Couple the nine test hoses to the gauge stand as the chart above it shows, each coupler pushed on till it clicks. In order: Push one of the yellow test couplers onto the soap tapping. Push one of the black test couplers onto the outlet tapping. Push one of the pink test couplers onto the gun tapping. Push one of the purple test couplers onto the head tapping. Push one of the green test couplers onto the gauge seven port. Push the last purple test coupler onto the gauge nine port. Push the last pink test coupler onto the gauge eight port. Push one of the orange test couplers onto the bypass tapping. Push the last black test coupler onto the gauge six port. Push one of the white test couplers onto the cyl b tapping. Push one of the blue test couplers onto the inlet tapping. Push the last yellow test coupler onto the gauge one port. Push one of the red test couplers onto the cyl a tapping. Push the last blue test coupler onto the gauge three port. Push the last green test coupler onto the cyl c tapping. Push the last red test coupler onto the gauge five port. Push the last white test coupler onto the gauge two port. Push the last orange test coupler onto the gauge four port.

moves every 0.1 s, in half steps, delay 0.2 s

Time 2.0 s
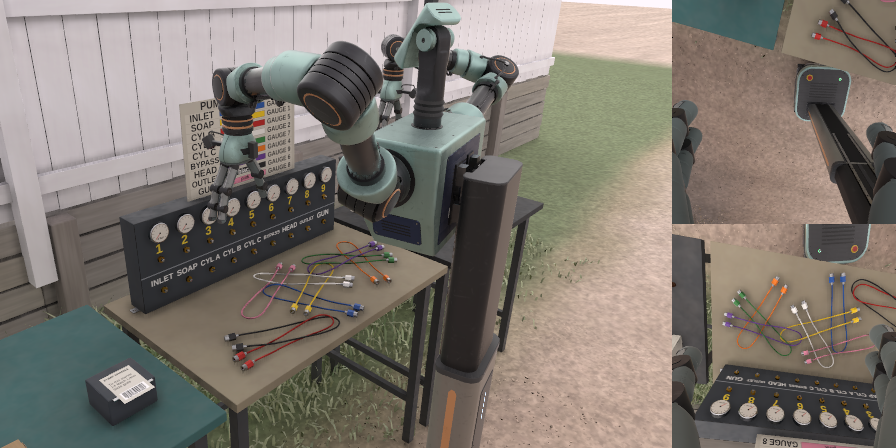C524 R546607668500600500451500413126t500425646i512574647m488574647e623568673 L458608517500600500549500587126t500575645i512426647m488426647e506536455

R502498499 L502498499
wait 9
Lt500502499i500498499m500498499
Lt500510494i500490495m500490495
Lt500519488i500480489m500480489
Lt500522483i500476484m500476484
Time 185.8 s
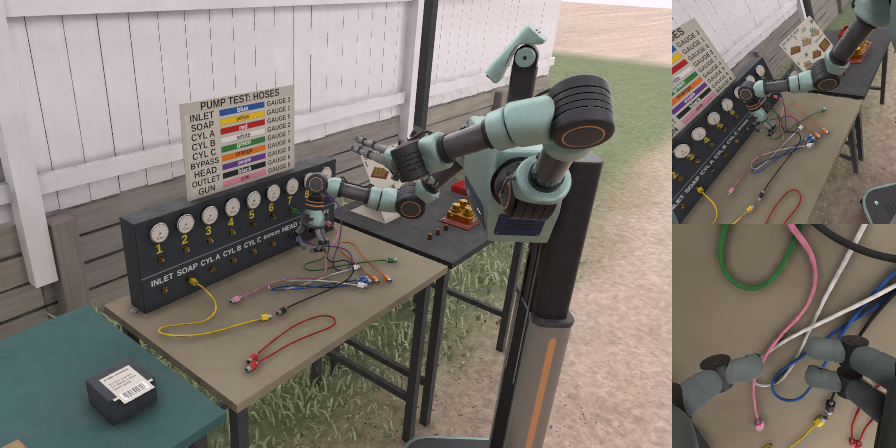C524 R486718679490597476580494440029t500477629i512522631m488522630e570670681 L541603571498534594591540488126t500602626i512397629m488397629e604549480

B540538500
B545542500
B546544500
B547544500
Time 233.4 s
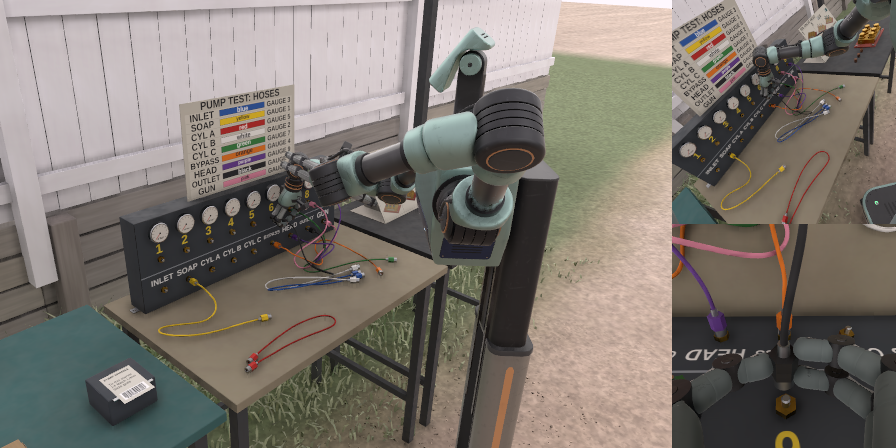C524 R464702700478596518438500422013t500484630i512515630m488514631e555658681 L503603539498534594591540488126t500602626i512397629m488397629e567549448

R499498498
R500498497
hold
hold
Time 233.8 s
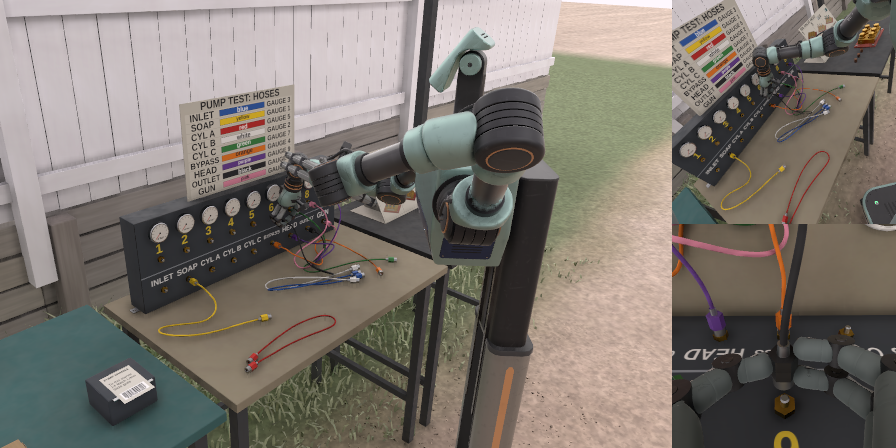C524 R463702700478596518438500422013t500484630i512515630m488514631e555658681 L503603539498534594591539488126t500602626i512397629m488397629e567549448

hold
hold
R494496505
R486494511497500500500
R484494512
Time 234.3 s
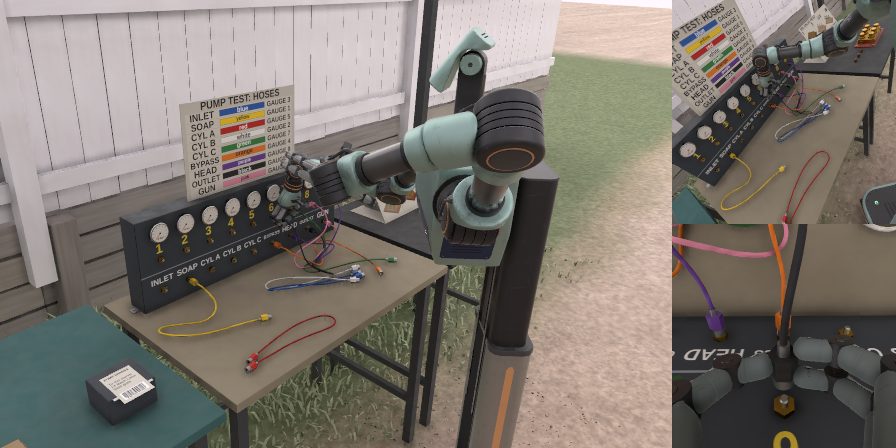C524 R463702700478596518438500422013t500484630i512515630m488514631e555659681 L503603539498534594591540488126t500602626i512397629m488397629e567549448

R487494513499498498500
R490496510
R492496509500500500500
R491496507
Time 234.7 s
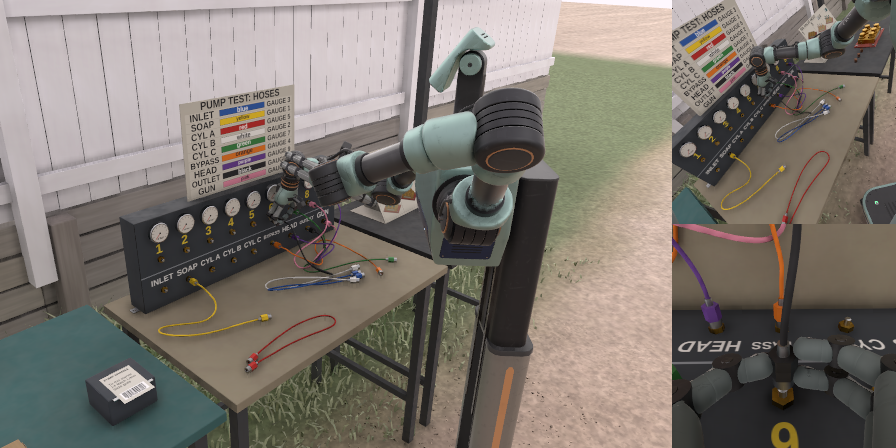C524 R460702702479596516438500421013t500484630i512514630m488514631e550658679 L503603539498534594591540488126t500602626i512397629m488397629e567549448

R489498509
R489498512t500511493m500490494
R487496513t500513492i500489494m500489493
R486498514t500514492i500488494m500487493
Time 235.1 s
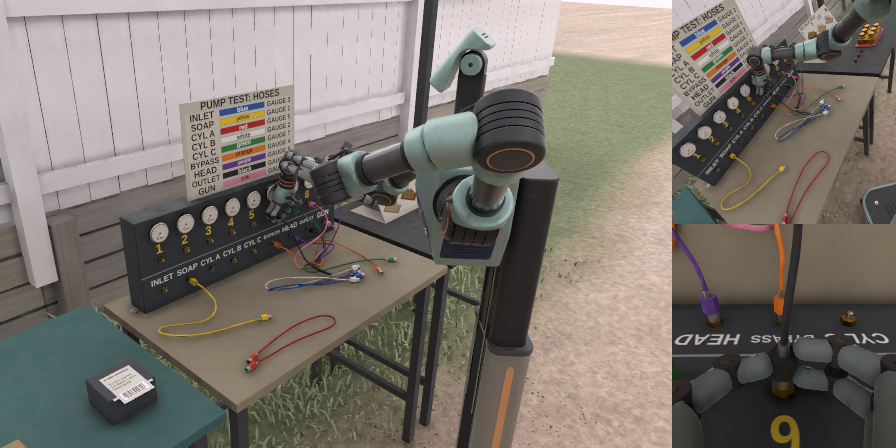C524 R458702704479597516438500421013t500484630i512515631m488513631e547658678 L503603539498534594591540488126t500602626i512397629m488397629e567549448

R484498515t500515491i500487493
R487498513
hold
R495496507
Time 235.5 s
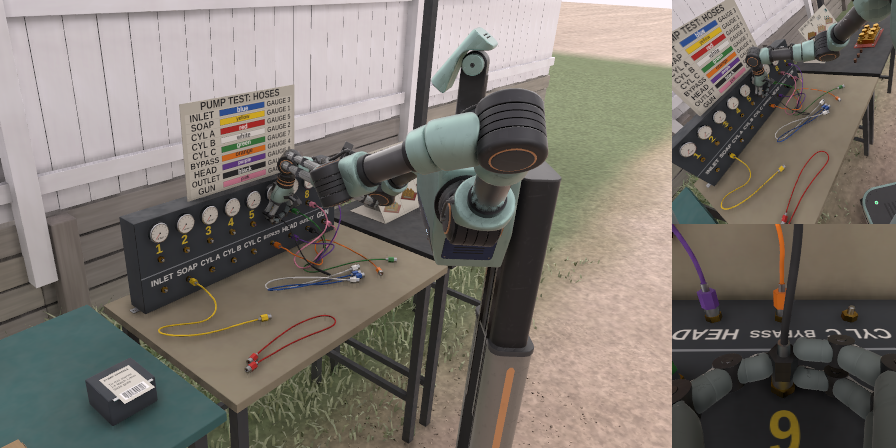C524 R457702705480597516438500421013t500484629i512515630m488513630e545658677 L503603538498534594591540488126t500602626i512397629m488397629e566548448

R501496502
R505498496
R508498494
R508496494
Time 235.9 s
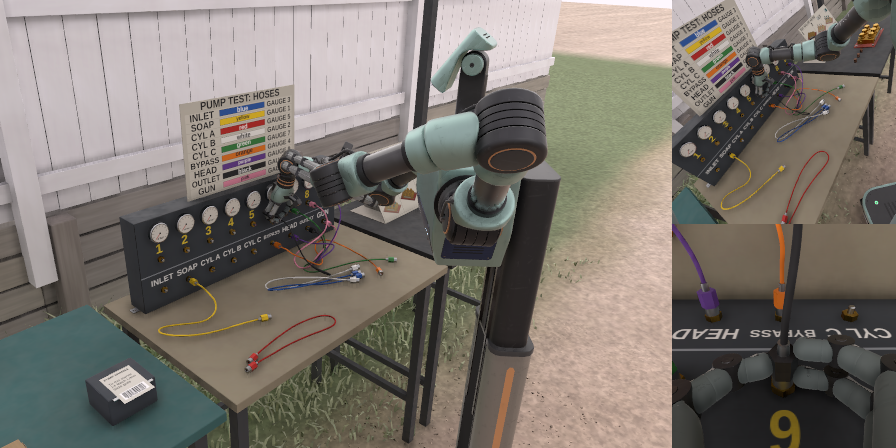C524 R457702705479596516438500421013t500484630i512514630m488513631e546658677 L503603539498534594591540488126t500602626i512397629m488397629e566548448

hold
hold
R505496496
hold
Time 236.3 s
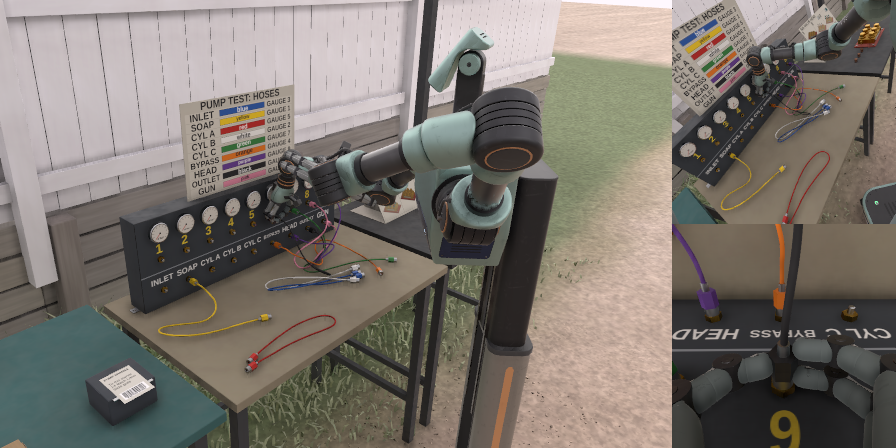C524 R457702705479596516438500421012t500484630i512514630m488513631e547658678 L502603540498534594591539488126t500602626i512397629m488397629e567549448

R505496496501500502500
hold
R505496496500500500500t500513492i500490495m500489494
Rt500506497i500496498m500495498
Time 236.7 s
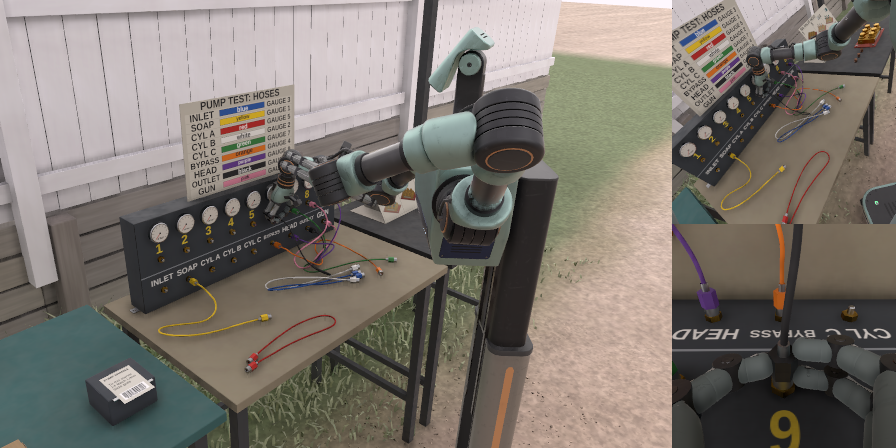C524 R457702705479596517438500421012t500484630i512514630m488513631e547658678 L503603539498534594591539488126t500602626i512397629m488397629e567549448

Rt500499500i500501500m500501500
Rt500498500i500502500m500502500
Rt500497500i500502500m500503500
Rt500496500i500503500m500504500
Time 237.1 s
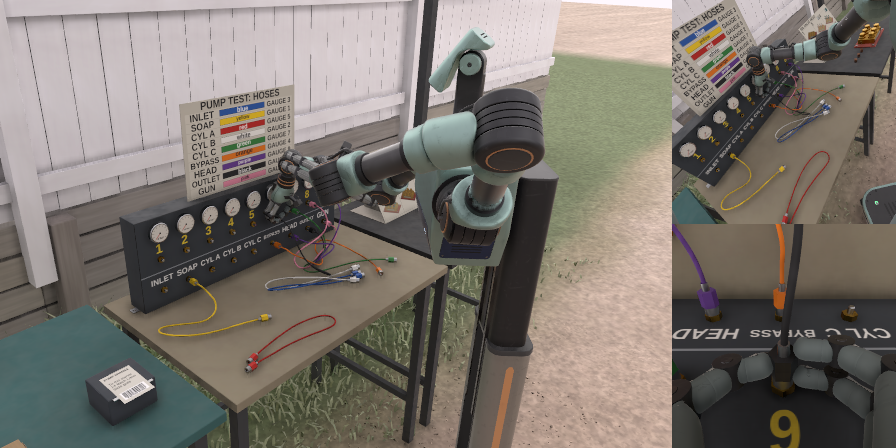C524 R457701705479596517438500421014t500484630i512515631m488514631e547658678 L503603539498534594591540488126t500602626i512397629m488397629e567549448

Rt500494500i500506500m500507500
hold
Rt500498500
hold
